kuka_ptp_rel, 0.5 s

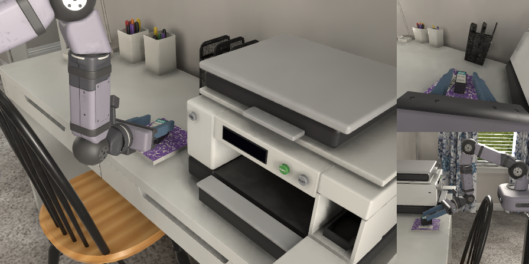R joints 13 61 126 146 79 -5, 568 35 63, 89 36 -29, 37 -93 0, 60. Torso joints 751. Camera 25 -710 604, 58 62 -53, 74 -68 0

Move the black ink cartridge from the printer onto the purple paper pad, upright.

PTP_REL {A1 4.58, A2 -24.53, A3 12.29, A4 -8.00, A5 -23.11, A6 8.71}
